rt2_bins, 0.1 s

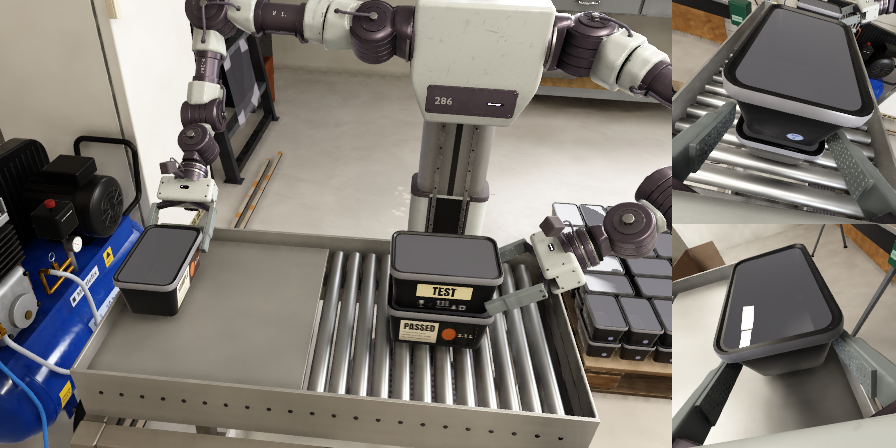R 431 -549 50, 87 5 -50, 5 -100 0, 102. L 521 37 113, 10 -85 -51, -99 -9 -4, 104. Camera 1259 -102 736, -80 -13 -58, -16 99 1

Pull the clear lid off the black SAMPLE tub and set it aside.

0 128 128 128 128 128 128 98 126 133 133 128 128 128 0
